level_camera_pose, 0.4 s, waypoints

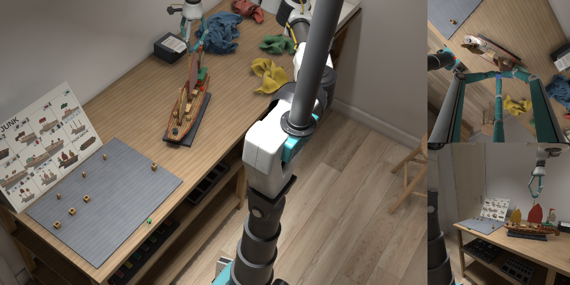R -31 1177 1483, -1 100 -6, 27 6 96, 10, tips 0 -13 199, 10 7 199, -8 5 199. Base. Camera 1524, 3 76 65, 100 -5 0
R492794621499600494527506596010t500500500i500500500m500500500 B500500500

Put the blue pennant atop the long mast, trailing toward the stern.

R491795622498600493547507588000t500504499i494495497m505499499
